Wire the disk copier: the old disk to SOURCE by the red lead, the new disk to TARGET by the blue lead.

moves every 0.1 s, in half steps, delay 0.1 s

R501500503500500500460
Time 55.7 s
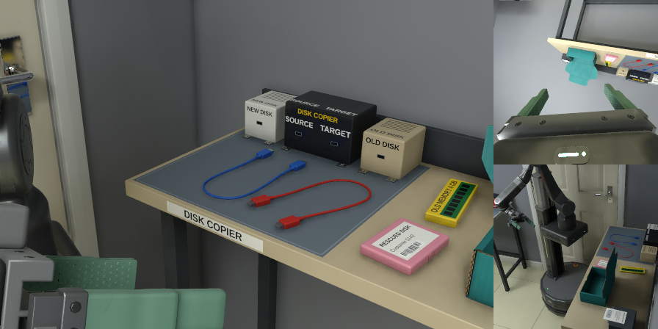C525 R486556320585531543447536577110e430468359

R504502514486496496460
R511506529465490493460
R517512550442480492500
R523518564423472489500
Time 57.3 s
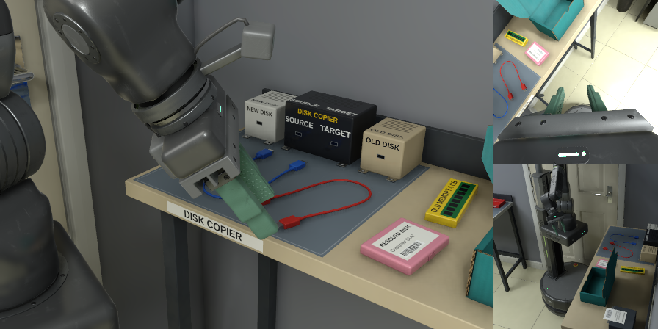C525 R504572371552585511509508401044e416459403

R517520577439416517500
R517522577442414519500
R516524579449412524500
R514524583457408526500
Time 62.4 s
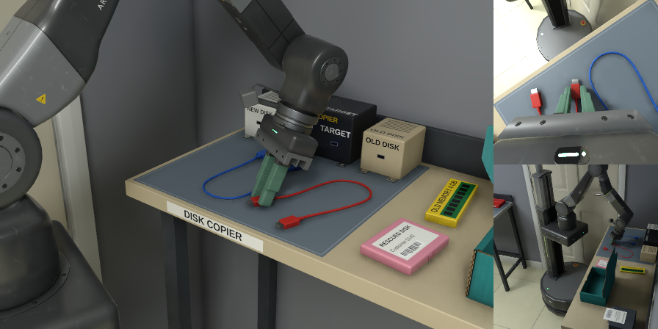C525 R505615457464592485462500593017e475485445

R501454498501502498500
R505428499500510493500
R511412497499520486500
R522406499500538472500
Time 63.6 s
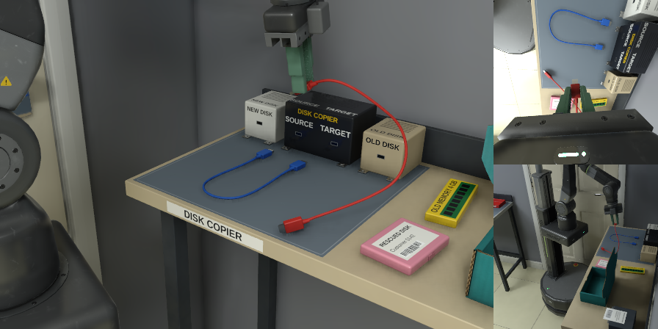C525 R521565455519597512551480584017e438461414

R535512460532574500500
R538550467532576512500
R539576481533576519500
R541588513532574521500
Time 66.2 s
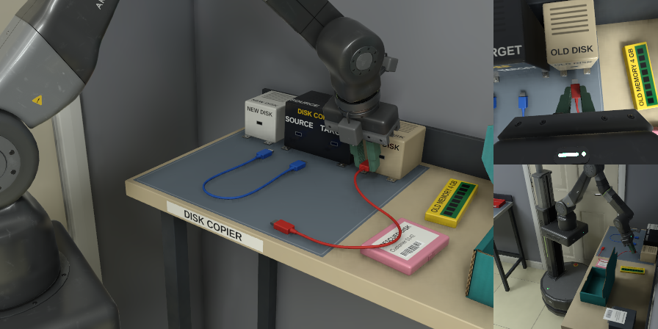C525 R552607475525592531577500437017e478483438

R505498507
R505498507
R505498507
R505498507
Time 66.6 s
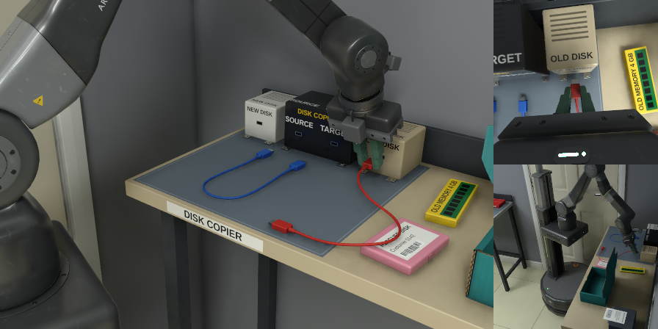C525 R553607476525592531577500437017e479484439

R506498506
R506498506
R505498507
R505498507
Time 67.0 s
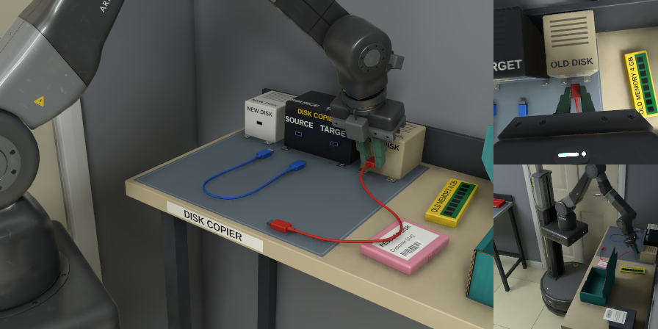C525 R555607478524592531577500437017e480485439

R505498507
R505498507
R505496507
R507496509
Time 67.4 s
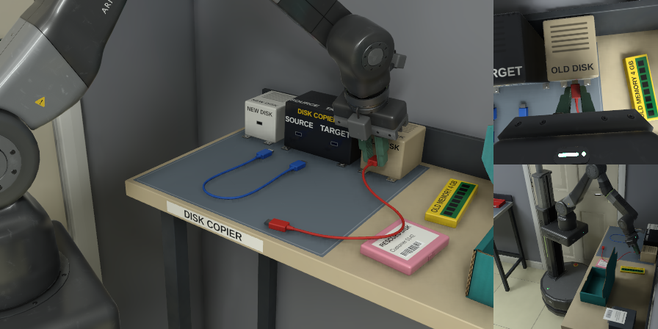C525 R556607479524592530577500437017e480486440

R509498512
R511498513
R511498513
R511498513
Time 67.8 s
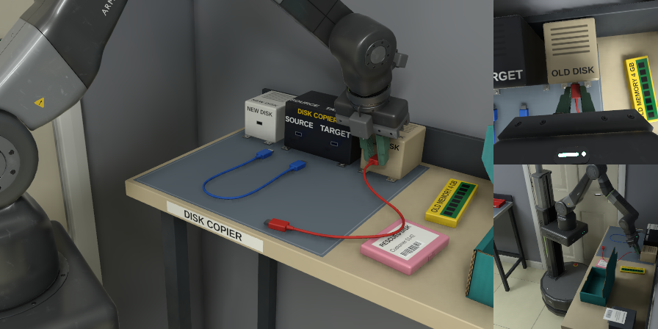C525 R557607480524593530577501437017e481487441

R511498513
R512498514
R515498518
R517498519
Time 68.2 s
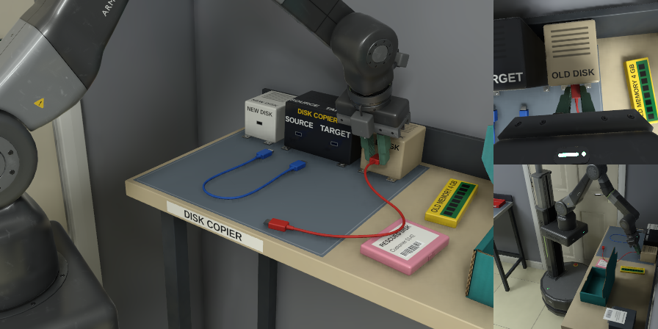C525 R557607481523593529578501437017e481487441

R501500503501500498500
R501500503502500497500
hold
hold
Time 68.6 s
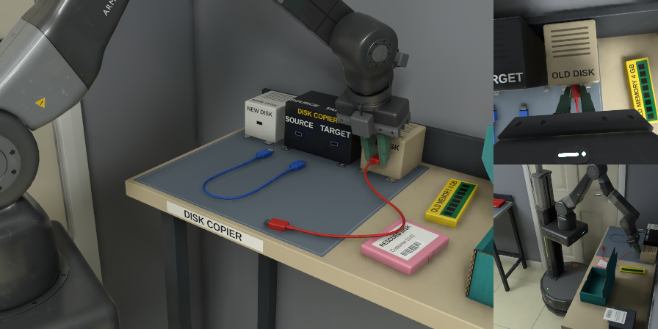C525 R557607481523593529578500437017e481487441

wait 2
R499498502504500498500
R498498499
R497496498
hold
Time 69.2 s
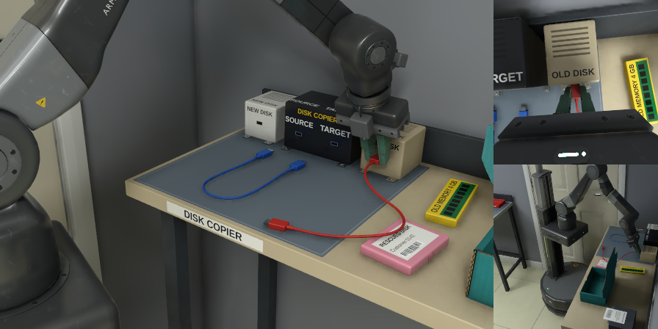C525 R557607481524592530578500437017e481487441

hold
R497496498500500500511
hold
hold
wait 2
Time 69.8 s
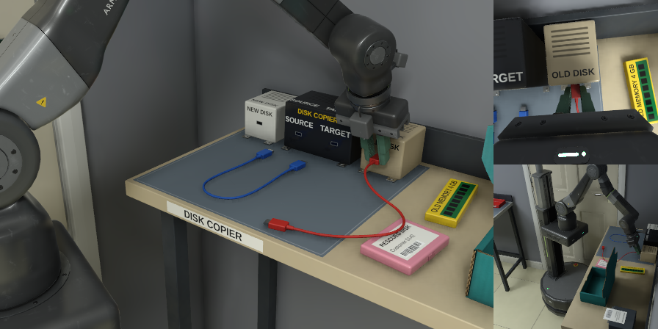C525 R557607481524592530577500437025e481486441

R498500499
R498492496500500500516
R493474491
R485454482498492499500
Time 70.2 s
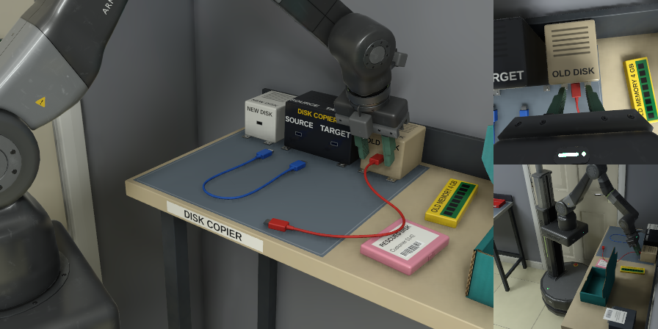C525 R557606480524592530577500437044e480486440

R476442474496482500500
R466442464490466501500
R458450452485448503500
R452460444485436503500
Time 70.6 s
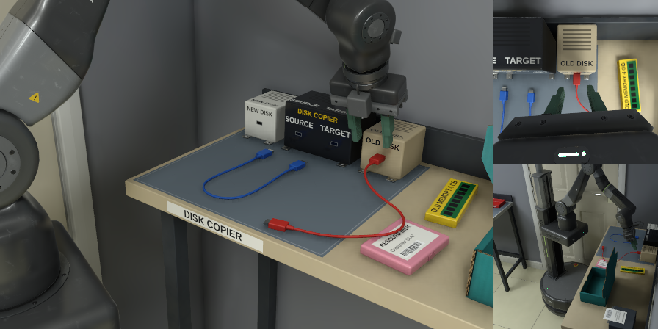C525 R552595475520593530586498448044e474479434

R448470439486430504500
R444480437490426506500
R442490433491424507500
R443496432496424507500
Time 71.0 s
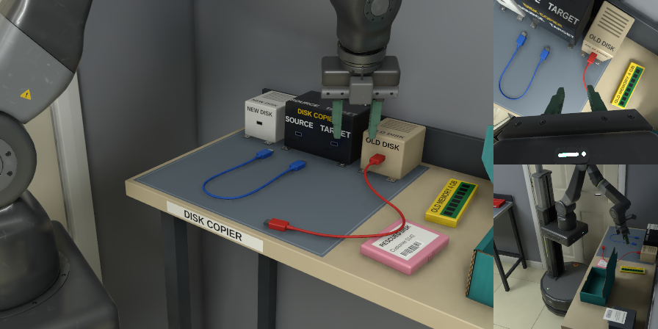C525 R541589462503596526600497497044e469474427

R442500433499424509500
R442508433502424508500
R442518436507424509500
R445528440510428511500
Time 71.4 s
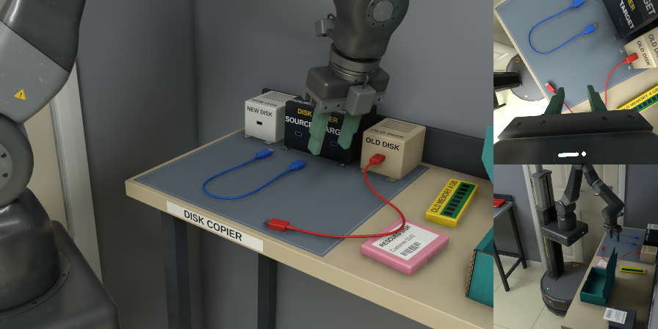C525 R528589448484596522585502552044e468472422

R450538447511434509500
R456546460511446509500
R466552475508464507500
R477550489505482503500
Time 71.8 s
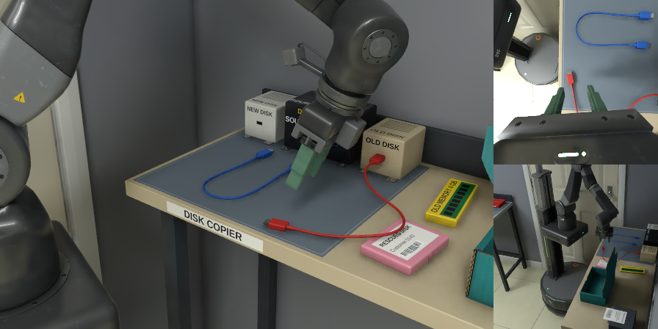C525 R518597437468593518551501586044e473474420

R484536495502492501500
R491518499
R496506500
hold
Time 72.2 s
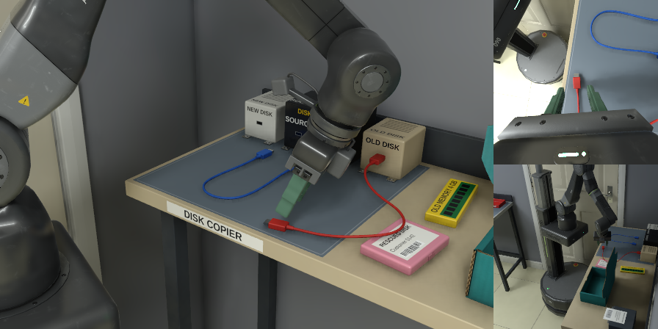C525 R514605435464592517543500590044e478478421

hold
hold
hold
R495514504
R491528507
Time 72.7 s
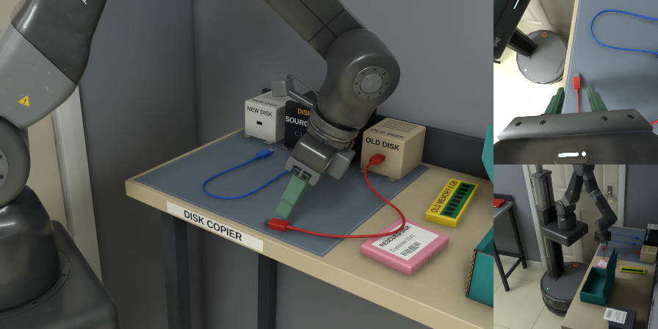C525 R514606435465592517543500590044e478478422

R489536507
R489536507
R490526506501500498500
R494514503501500498460
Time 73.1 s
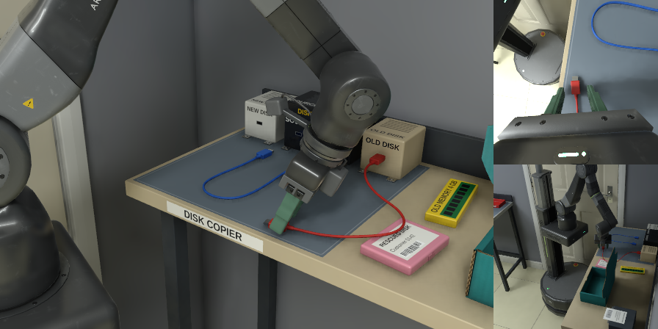C525 R512614437465592517543500590044e482481424

R496506500500500500460
R498502499500500500460
R500498500
R499498502501500498468
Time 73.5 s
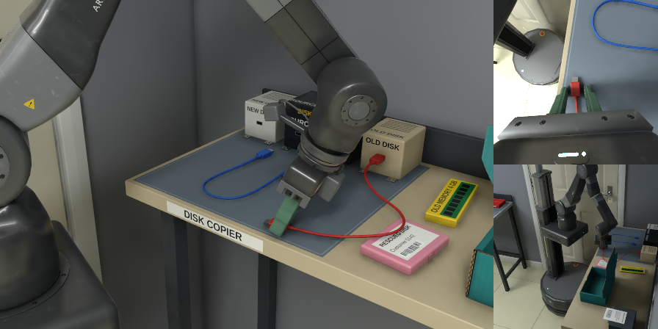C525 R512615437465592517543500590021e483482425

hold
R498496499
R497480501498502499500
R496460502
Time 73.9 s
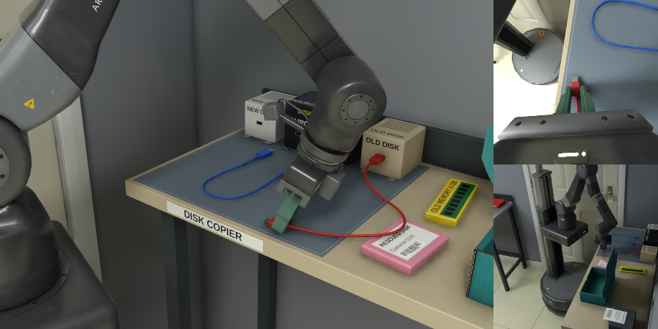C525 R512614438465592517543499590017e482482425

R495446513499508495500
R494442522496518491500
R491454534493528484500
R492468546494538478500
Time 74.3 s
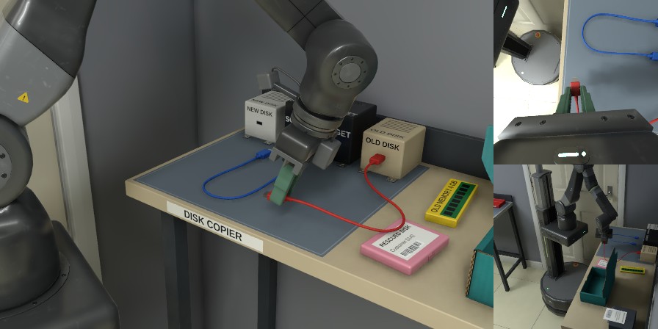C525 R511603441472594518552499586017e473475423

R491478555496544475500
R490482557497548473500
R490486557500548472500
R493486556505548473500
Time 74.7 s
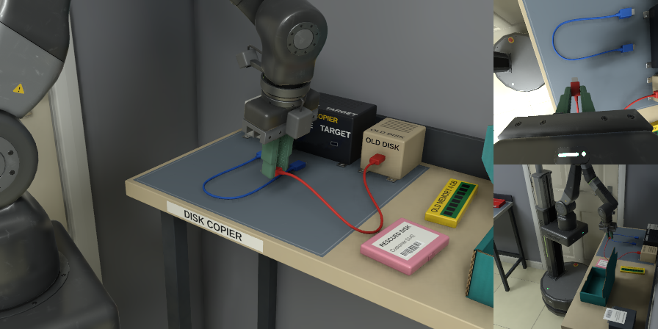C525 R510599453497598520576490564017e458468424

R497488556508550475500
R501490558510550478500
R501494561514550485500
R501496561517550494500
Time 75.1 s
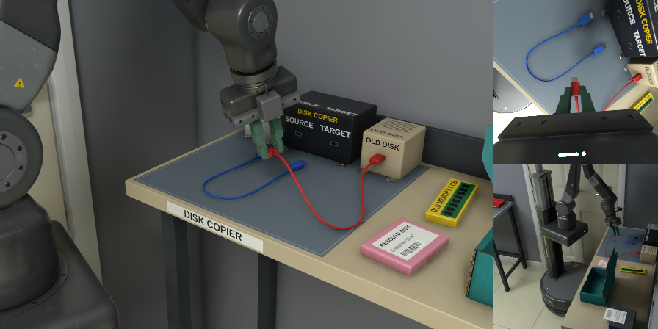C525 R509596466522595521591472532017e448466427

R503500562520552505500
R508504562521554512500
R509508563521554515500
R512510563520554517500
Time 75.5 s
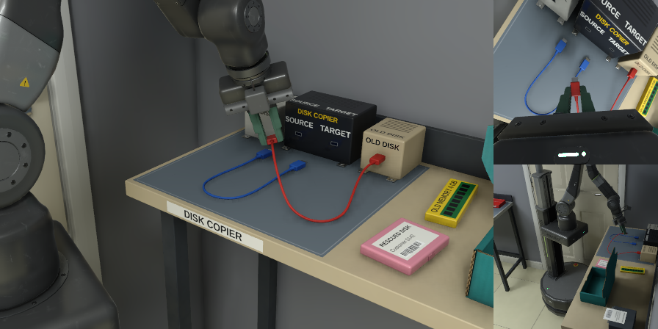C525 R511597480527593525596474491017e448468434

R515510562520552517500
R515514562520550517500
R517518558519546516500
R517520554517540515500
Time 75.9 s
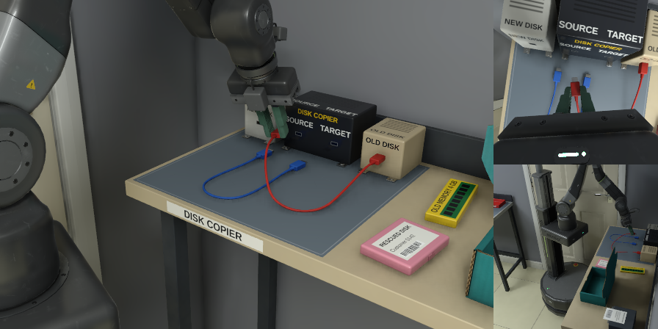C525 R514600494526592528587490452017e452472442

R517524542510526511500
R517526531506514506500
R512520519
R507512509
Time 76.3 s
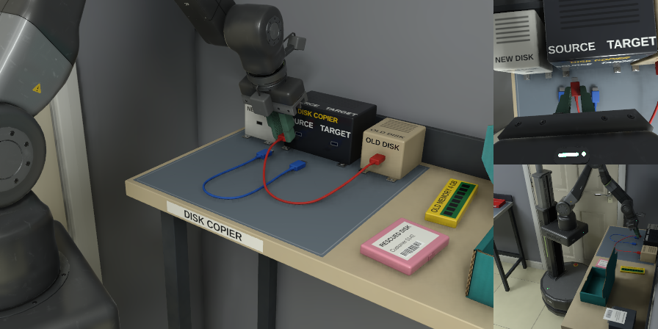C525 R518606503525592530578500437017e457478450

R502504504
hold
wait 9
R500498496
hold
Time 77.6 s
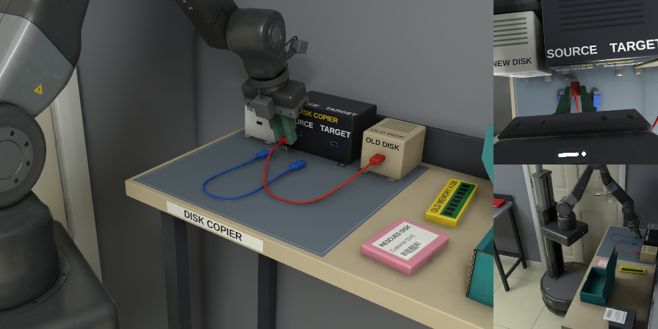C525 R519607504525592530578500437017e459480452

hold
hold
R500500500
R503500502
R507500504
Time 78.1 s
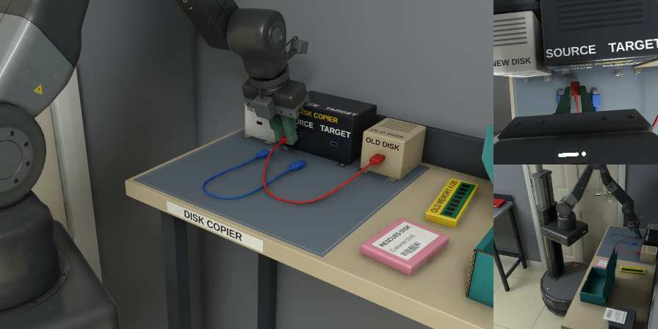C525 R519607503525592530578500437017e459480452

R506498506
R506496506
R504498505
R506498506
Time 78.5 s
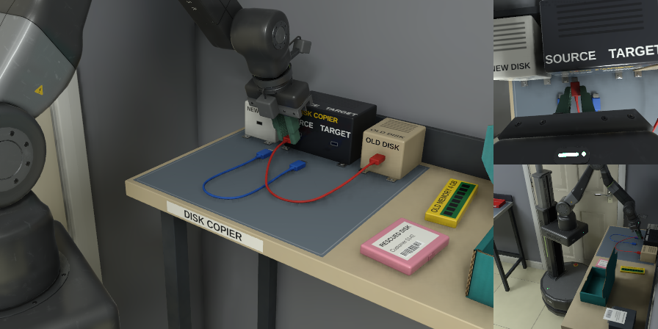C525 R520607505525592530578500437017e460481453

R506498506
R506500506
R508500510
R509500508
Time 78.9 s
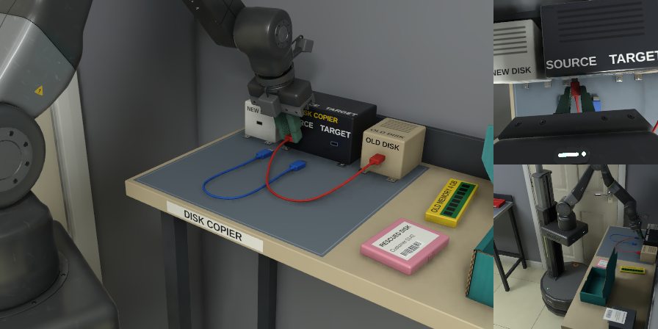C525 R521607506524592530578500437017e460481453

R510500511
R512500512501502498500
R512500512
R512500512
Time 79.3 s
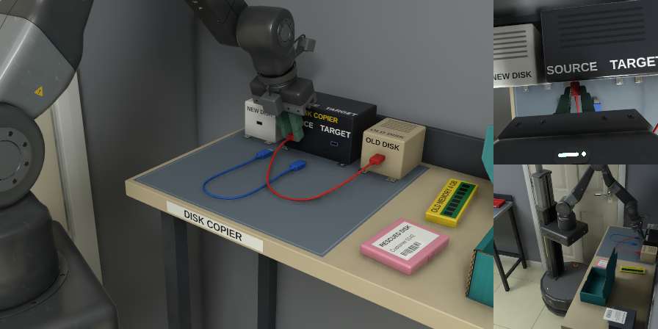C525 R522607508524592529578500437017e461482454

R514500513
R514500515
R518500517
R518500520
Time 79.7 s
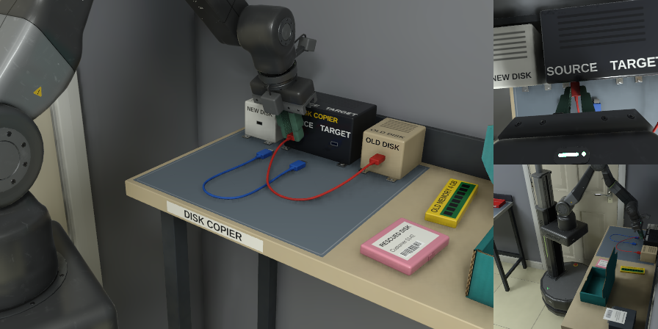C525 R522607508524593529578500437017e461482455

R502502501500500500500
R503500502504500498500
hold
hold
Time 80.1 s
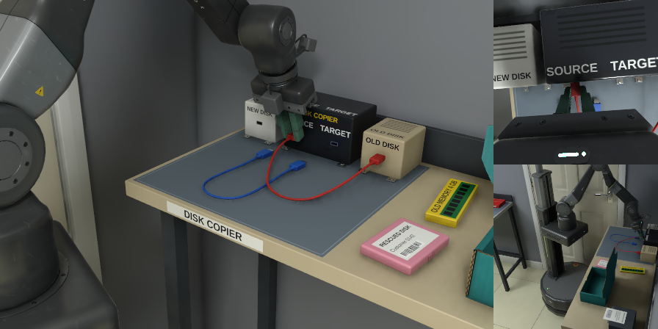C525 R522607508523593529578500437017e461482454

hold
hold
R503498499502500497500
R502498497
R500498496
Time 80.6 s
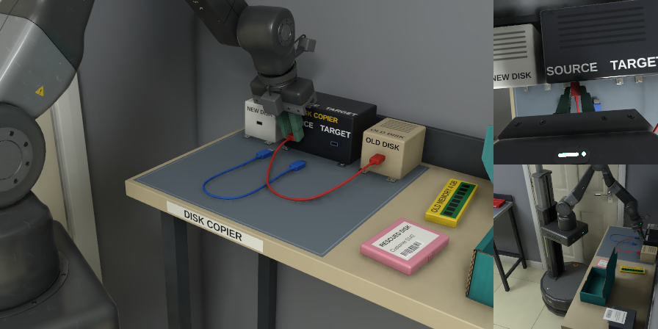C525 R522607508524592529578500437017e461482454

hold
hold
R500498496501500498511
hold
hold
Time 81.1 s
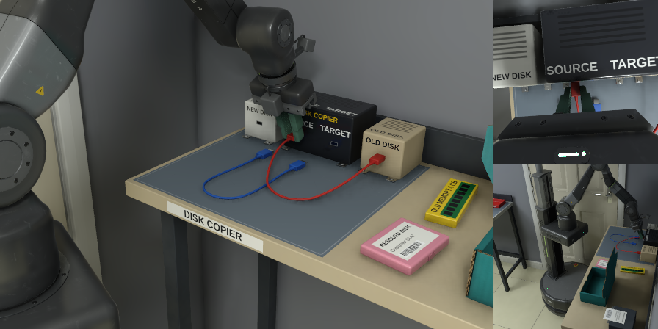C525 R522607508525592530578500437017e461482454

hold
hold
R499498497
R496490495500500500504
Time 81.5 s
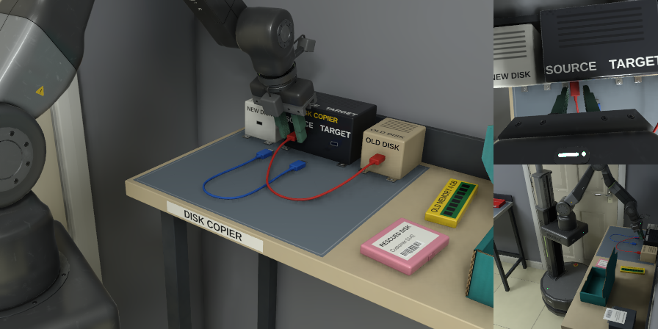C525 R522607507525592530578499437028e461482454

R491476492
R480462486
R465454477
R446462473500502500500
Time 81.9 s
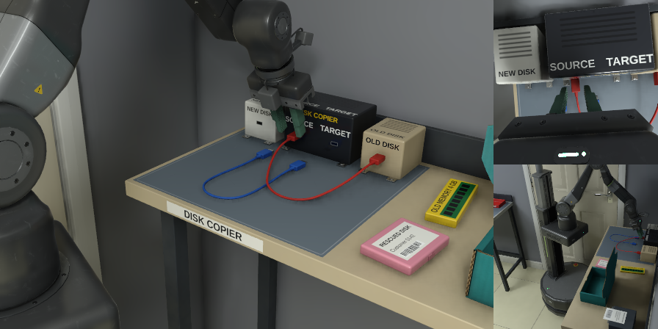C525 R520603506525592530578499437032e458479451

R431482471499502502500
R437508477
R455530485
R475538495
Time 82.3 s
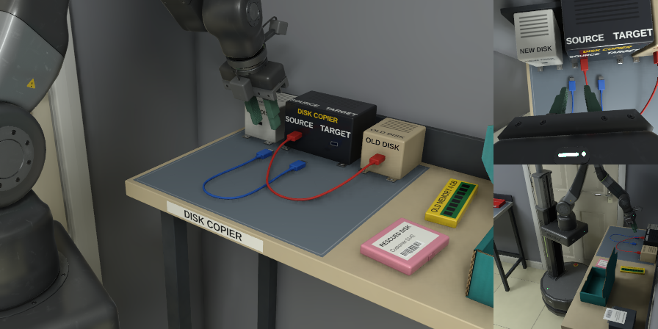C525 R508599501525592529577499436032e449473445

R490532501
R499518502
hold
hold
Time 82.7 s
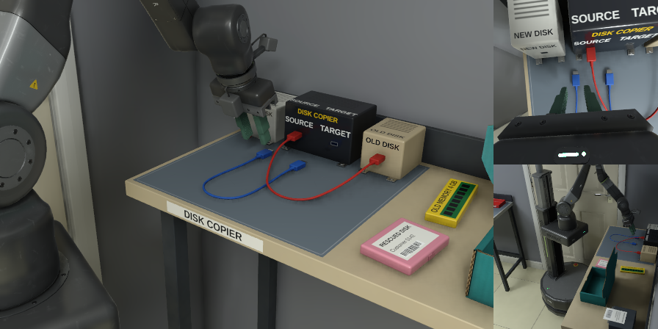C525 R505605501525592529577500436032e450475449

hold
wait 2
R502508501500502500500
R506518506499504502500
R510528511499506502500
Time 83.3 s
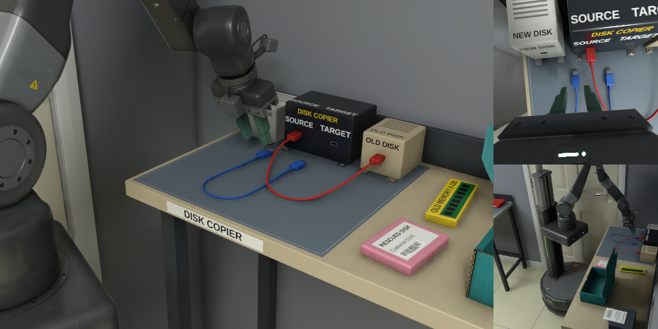C525 R505606501525592529577500436032e451476450

R514530513500506500500
R510528511500506500500
R508522507
R502514504
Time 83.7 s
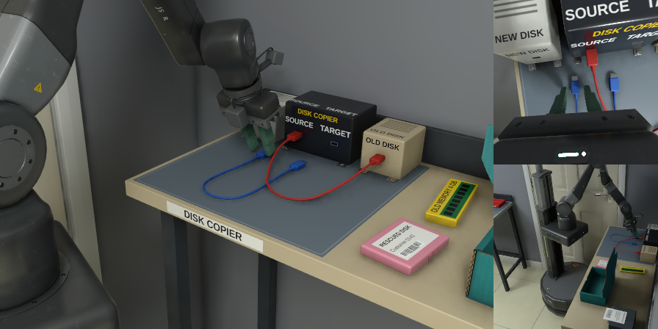C525 R507613503525593527574500433032e455480456

R502506501
hold
hold
R499500497
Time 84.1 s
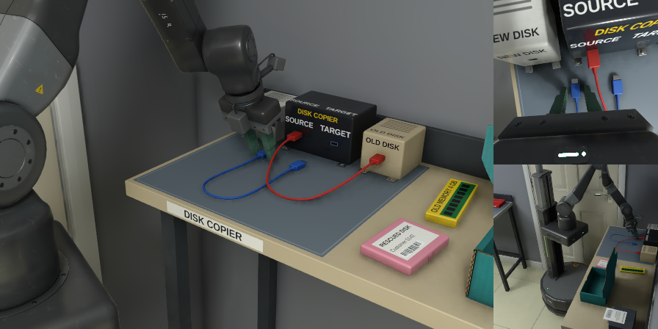C525 R508615504525593527574500432032e456482458

R499500497500500500468
hold
hold
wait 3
R498490499
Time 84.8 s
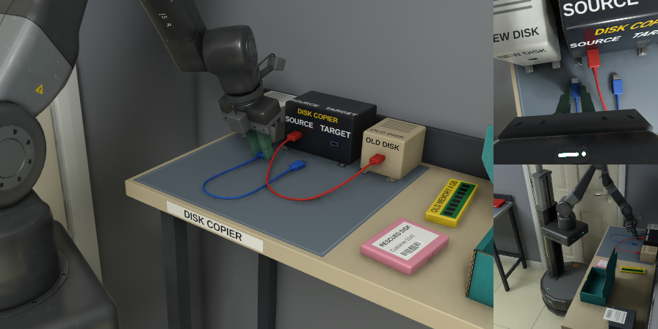C525 R508615504525593527574500432017e456482458

R497472501
R489456507
R477446519500496500500
R467452532502494501500
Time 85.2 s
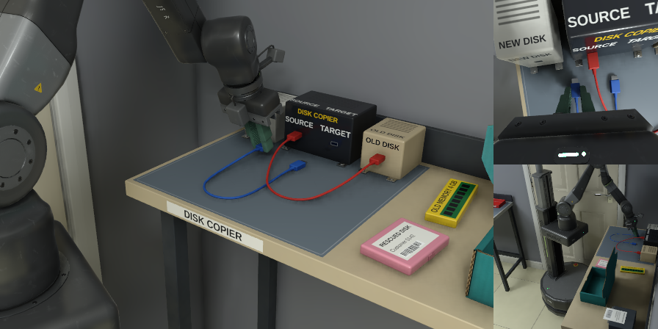C525 R507610505525593527574500432017e453479455

R460472544502492501500
R465496547500494500500
R484512539500496500500
R498518527
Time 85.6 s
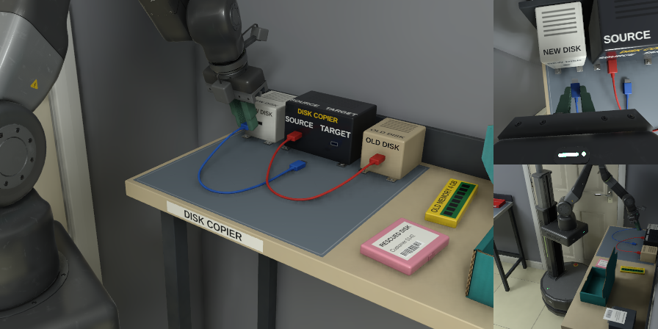C525 R500604514524593529577500436017e447477455

R504514514
R502508504
hold
R501498498
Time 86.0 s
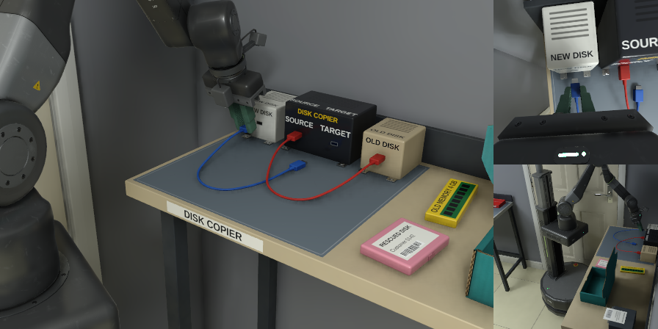C525 R500607518523593529577500437017e448480459

hold
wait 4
R501498498
R503498502500498500500
R505498503
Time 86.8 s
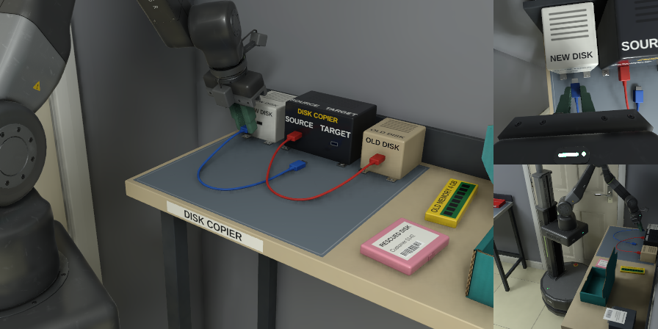C525 R500607518523593529577500437017e449480459

R504498505
R504498505
R506498506
R506498506
